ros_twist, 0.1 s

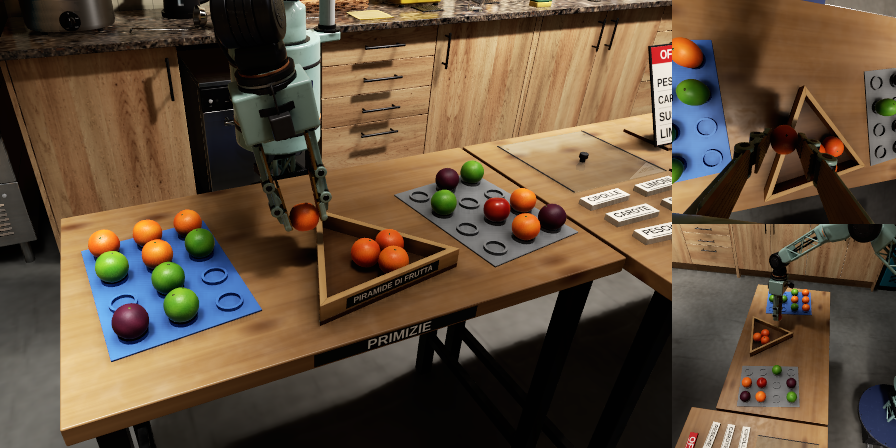R 846 -392 115, 4 21 -98, 31 93 21, 51. Base. Camera 1545 -789 591, -70 47 -53, 55 84 2

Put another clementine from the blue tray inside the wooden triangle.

twist: {linear: {x: 0.049, y: 0.190, z: -0.024}, angular: {x: 0.26, y: -0.13, z: 0.64}}
gripper: {position: 0.049}
cmd_vel: {linear: {x: 0.000, y: 0.000}, angular: {z: 0.00}}
